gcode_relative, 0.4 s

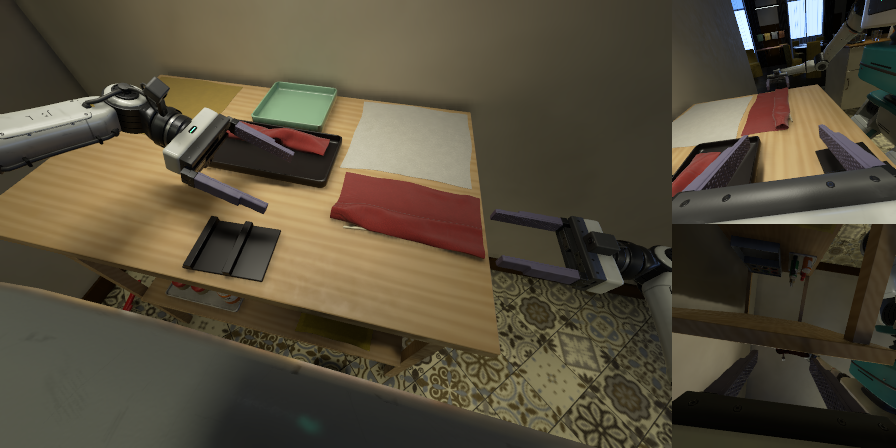R 471 -218 17, -1 100 1, -100 -1 0, 94. L 452 216 80, 1 -91 -41, -100 -1 -1, 126. Base. Head 14 54. Camera 141 18 423, 56 14 -81, 25 -97 0

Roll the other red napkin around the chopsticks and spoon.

T1 G91 G1 X-12.7 Y26.9 Z1.0 A-0.7 B0.4 C0.0 S97.5
